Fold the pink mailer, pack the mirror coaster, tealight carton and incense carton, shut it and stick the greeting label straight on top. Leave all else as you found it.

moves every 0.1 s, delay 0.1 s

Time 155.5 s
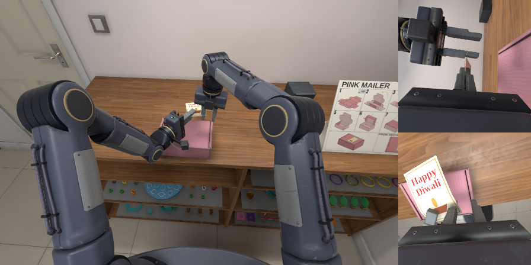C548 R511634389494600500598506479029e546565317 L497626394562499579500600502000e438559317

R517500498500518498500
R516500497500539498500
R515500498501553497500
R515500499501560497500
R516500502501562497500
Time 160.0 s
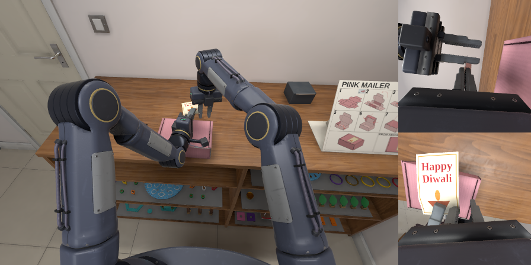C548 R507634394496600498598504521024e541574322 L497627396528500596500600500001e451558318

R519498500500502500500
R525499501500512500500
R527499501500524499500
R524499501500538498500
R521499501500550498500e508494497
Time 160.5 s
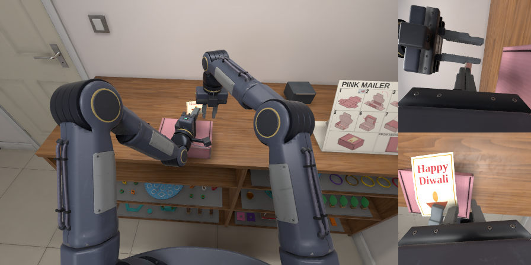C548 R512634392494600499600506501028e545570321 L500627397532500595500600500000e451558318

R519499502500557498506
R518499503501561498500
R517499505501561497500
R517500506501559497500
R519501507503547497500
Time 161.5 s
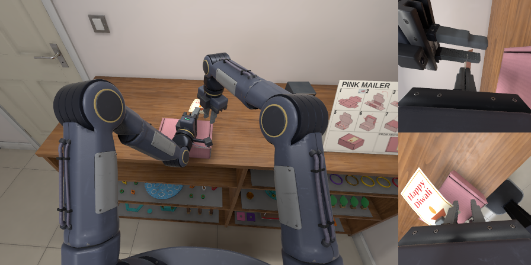C548 R512633389493600501569506428027e545563315 L501626396530499595501600501000e452558319

R522501508502453497500
R521500507502450497500
R519500505502448497500
R517500504502449497505
R517500503501461498500
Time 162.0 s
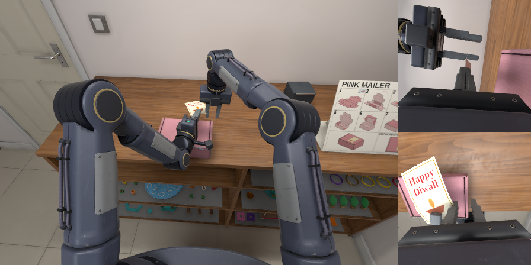C548 R515634393494600499600506504028e547570321 L502626394531499595500600501000e453558318

R517500502501474498500
R517499501
R517499499500492498500
hold
hold
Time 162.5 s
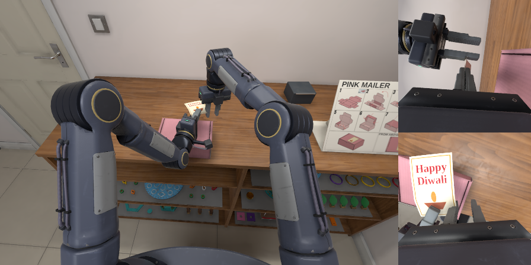C548 R515634395495600498595506531028e546574323 L502626394532500595500600500000e452557318

hold
hold
R517499497500518498500
R518499495499540498500
R518498495499551499500
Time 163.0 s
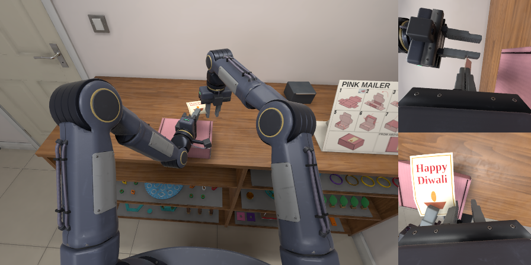C548 R515634394495600499599506515028e547572322 L501627395533500594500600500000e451557318

R517498496500555498500
R516499498500557498500
R515499500501559498500
R514499503502558498500
R514499505502553498500
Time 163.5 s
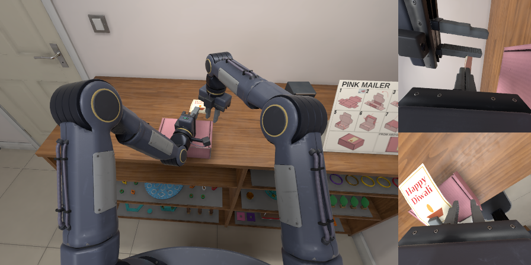C548 R514634389495600500574504433025e546565317 L500626397532499595500600501000e451558319

R516500507503538497510
R518500508503520497500
hold
hold
hold
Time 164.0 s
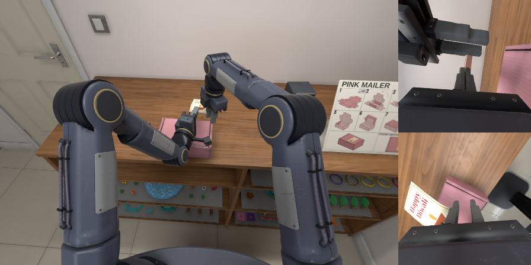C548 R513634388495600501546503412031e544563315 L499626398529499596500600501000e452558319

R517500509503508497491
hold
R516500508502507498500
hold
hold
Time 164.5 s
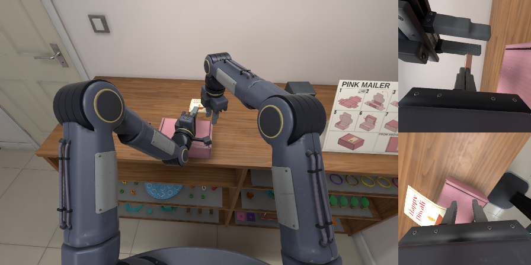C548 R514633389495600501546503411027e544563315 L500626397529499596500600501000e452558319

R517500505503516497500
R518500504502526497500e504498499
R519500503502532498500
R520501503502534497500
R520500503502534497500
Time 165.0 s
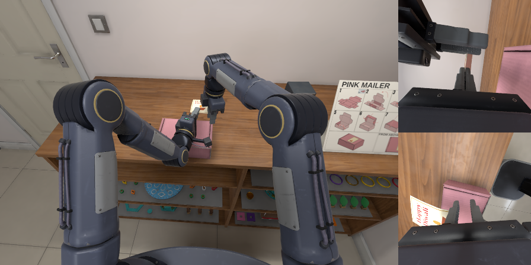C548 R514634388496600502519503402024e544562314 L501627397531499595500600501000e452558319

R520501504502534497500
R521501504502527497500
R523501505501518497500
hold
R523501506502509496500
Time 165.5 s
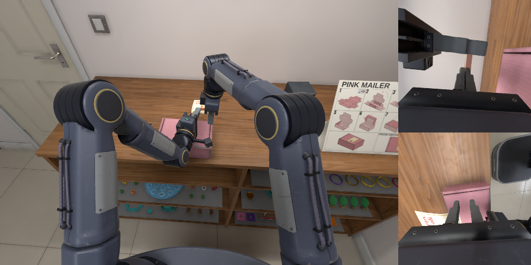C548 R514633387497600502485502401022e541560313 L502627396532499595500600501000e452558319

R522501505
hold
R521501504502506497500
R520501500502499497500
R518501494502489497500
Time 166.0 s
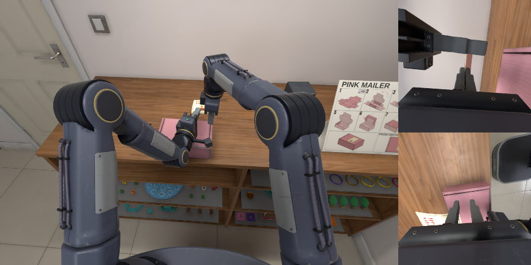C548 R514633387497600503485503401023e541560312 L501627396532499595500600501000e452558319

R518501492501474497500
R519501492501462497500
R520501496501456497500
R520501498501457498500
R519501501500469498500
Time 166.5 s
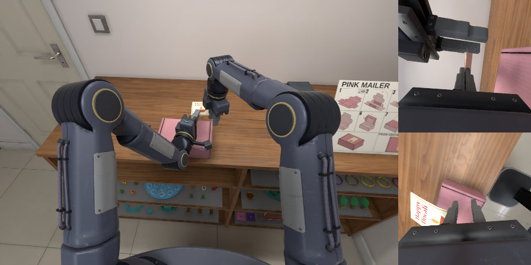C548 R516634386496600504544505410028e546559312 L501627394532499595500600501000e452558318

R518500502500484497500
R517501504501507497506
R516500504501527497500
R515500503501542497500
R515500501501549498500
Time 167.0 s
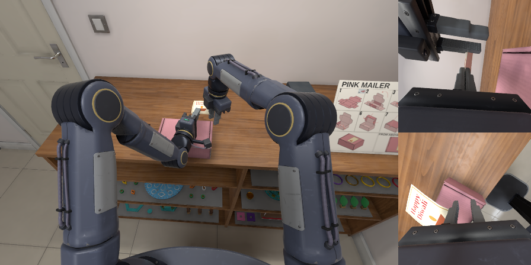C548 R516634387496600503543504410026e547561314 L501627396533499595500600501000e452558319

R515500501501551498500
R515500502501546497500
R517501504501531497500
hold
R519501502501507497500
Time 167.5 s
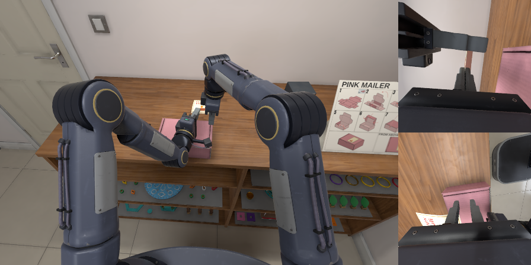C548 R514633387498600503482503402023e541559312 L501627396531499595500600501000e452558319

hold
R518501501501503497500
R519501497501494497500
R521501493501482497500
R521501492500470498500
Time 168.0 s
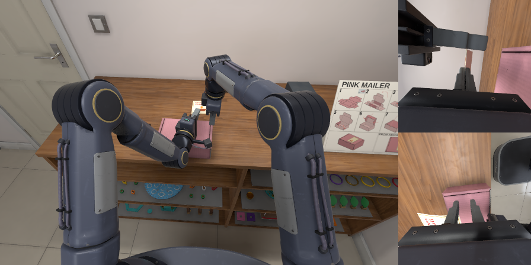C548 R515633386498600505491504401025e542559311 L501627395531500595500600500000e452558318

R521501493500461498500
R521501496500456497500
R521501497500458497500e520504505
R519501497499475497500e515503504
R516501496499491497500
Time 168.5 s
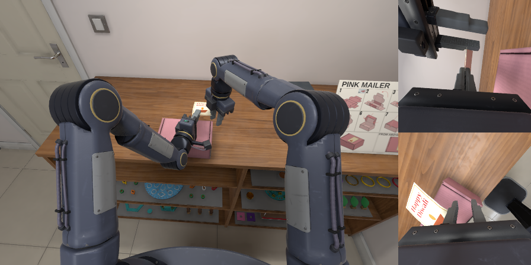C548 R518633386495600504559506419029e550558312 L501627393534500594500600500000e451557318

hold
hold
hold
hold
R497498506505486499500 L494501489501501500500
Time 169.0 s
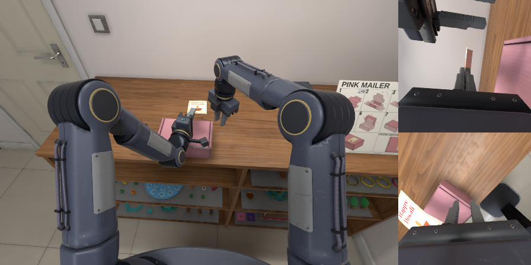C548 R522634385497600503561504421024e552558312 L496627396528500596500600500000e451558318

R492496514510473497500 L487503479
R490495517512468496500 L484505475500502500500
R490495516512468497500 L486507477500502500500
R490496516512468497500 L489513481
R488496516513468497500 L492519484501501500500
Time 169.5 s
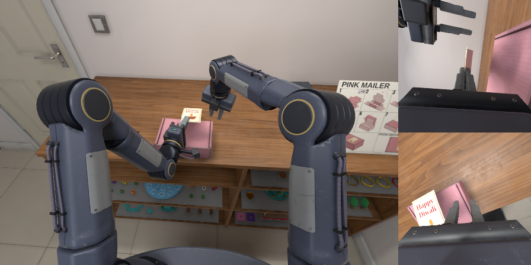C548 R518632393496598520592511463024e552558312 L490630386530500595500600500000e447557317

R481498515513468497500 L495524488
R473499514512468497500 L499524492500501500500
R465501512512469497500 L500514496
R460504511512469497500 L500504498
R462512508511473497500
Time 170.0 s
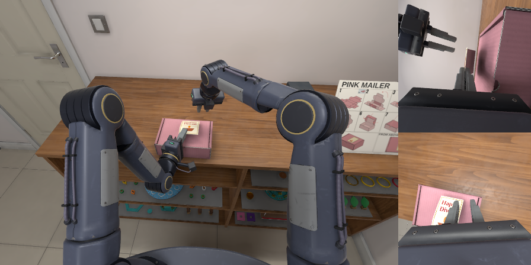C548 R503632401484592536597507525024e552560314 L488641381532500595500600500000e449565325

R470518506509479498500
R483512503505487499500
hold
R500499499
hold
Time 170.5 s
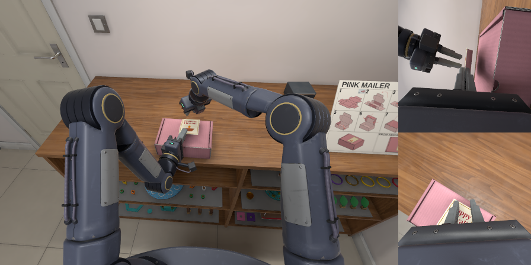C548 R493638404476588540586500551024e549566318 L488641381532500595500600500000e449566325

L500500499
R501499499
R501505497 L500502499
R501516493 L500508499500501500500e497509506
R501524491500501500500 L500511499
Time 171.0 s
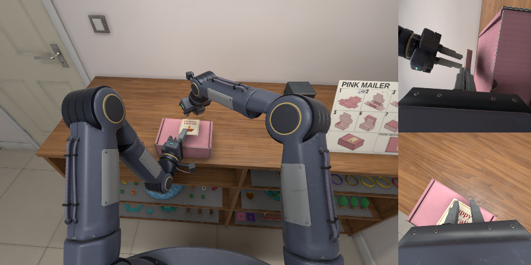C548 R492640404476588541586500550024e549566318 L488642382532500595500600500000e449566325

R500525491 L500510499500501500500
R499520492 L500506499
R500515495
R500509497 L501500499500500500514
L501499499
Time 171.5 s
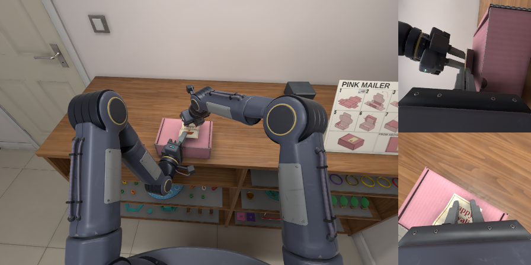C548 R492651400477588541587500550024e549567319 L488646382533500594500600500000e448570328

hold
hold
hold
hold
hold
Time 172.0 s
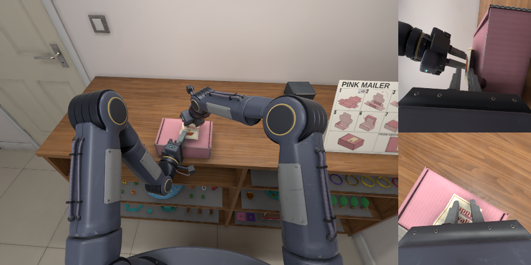C548 R492651401477588541587500550024e549567319 L488646382533500594500600500014e448570328

hold
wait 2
L500499495
L499499487
L499499479
L498499473
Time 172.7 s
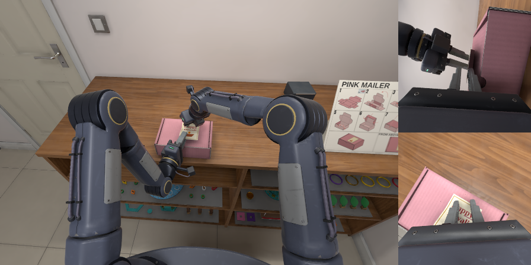C548 R492651400477588541587500550024e549567319 L488646379533500594500600500014e448570328

R501499498 L496498471498500500500
R501493496 L493498471495500501500
R500489488 L482497477490500501500
R498492476 L465496485486500501500
R497500475 L452494492483500502526
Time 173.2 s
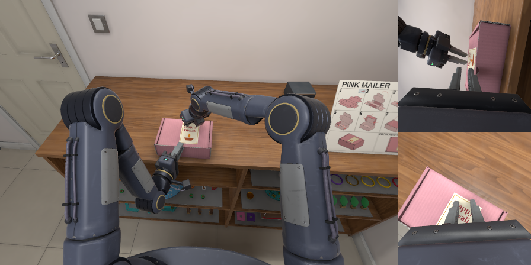C548 R492649398477588541587500550024e549564317 L483645365533508594499600491014e446565324

R498506484e502497498 L446492497482501502500
R500508494e502503503 L446490501481501501500
R501507498 L448489503481500502500
R501501498 L452489503483500502500
R501493496 L461491502487500502500
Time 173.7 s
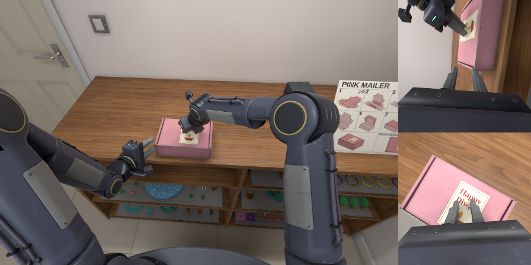C548 R492651392477588541587500550024e550562315 L455641365533540586496591459038e426543291

R500489489 L472493502492499502500
R499493476 L489496500
R499501474
R499506483 L501499499
R500508493
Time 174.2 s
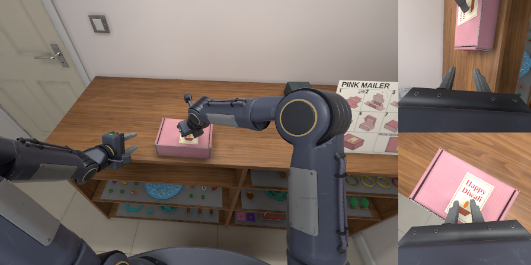C548 R491649384477588541587500550024e550556310 L443638366532551580495585448040e423540280

R500507497
R501500499
R501492499
R501489500
hold
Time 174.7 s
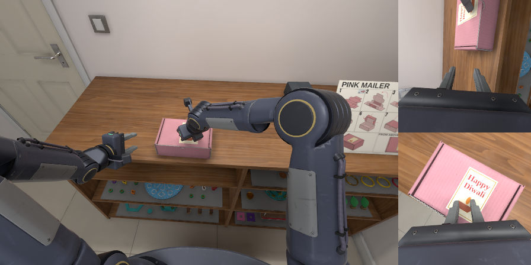C548 R491650382477588541587500550024e549556310 L443638366532551580495585448040e423540280

hold
R500499499
hold
hold
R509480493500500500536
R520462487
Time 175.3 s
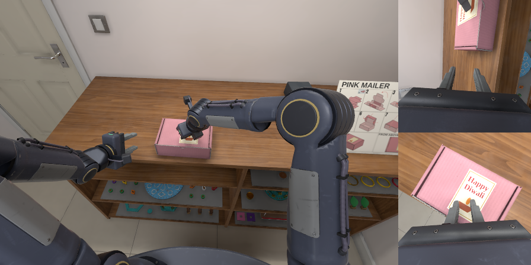C548 R491648382477589540587500550024e550555309 L443638366532551580495585448040e423540280

R533464483
R543474480
R549480479
R549481479
R548481479
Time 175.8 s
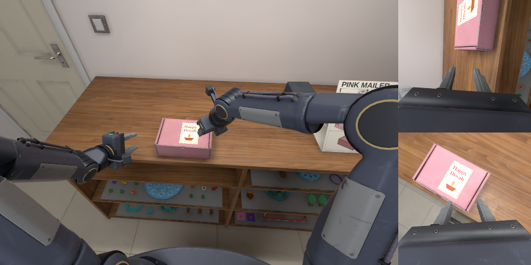C548 R512632372477588541587500550060e566545295 L443638366532551580495585448040e423540280

R546483480
R528490487
R510497495
R501500499
hold
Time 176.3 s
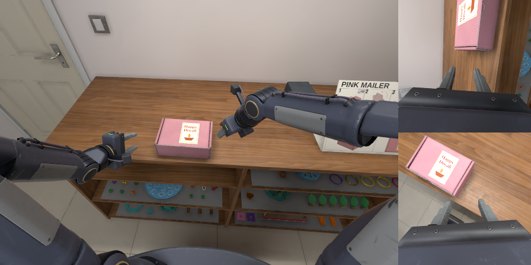C548 R527626366477588541587500550060e578541281 L443638366532551580495585448040e423540280

hold
hold
hold
hold
hold
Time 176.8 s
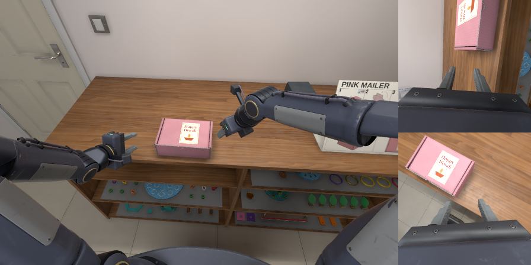C548 R527626366477588540587500550060e578541282 L443638366532551580495585448040e423540280

hold
hold
hold
hold
hold
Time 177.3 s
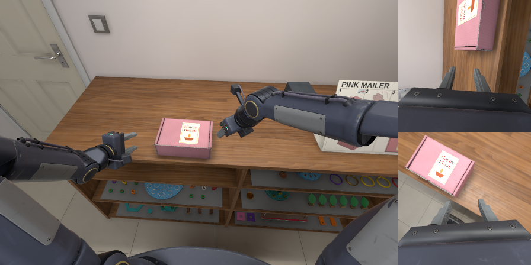C548 R527626366477588540587500550060e578541282 L443638366532551580495585448040e423540280

done
